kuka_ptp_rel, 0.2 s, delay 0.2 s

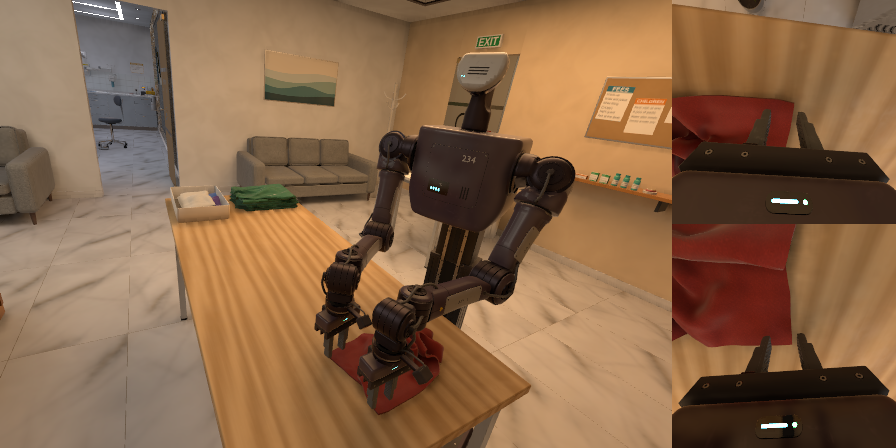R joints 19 -8 -16 77 -10 -99 -56, 521 -59 831, -3 0 -100, 99 -11 -3, 36. L joints 26 -6 -17 69 15 -98 74, 561 105 832, -4 2 -100, 95 -31 -4, 36. Torso joints 787. Base. Camera 1056 315 1423, -74 -57 -36, -64 76 11

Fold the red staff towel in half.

R: PTP_REL {A1 0.00, A2 0.05, A3 0.08, A4 -0.34, A5 -0.04, A6 0.29, A7 -0.05}
L: PTP_REL {A1 0.28, A2 -0.17, A3 0.11, A4 -0.76, A5 -0.03, A6 0.39, A7 0.00}
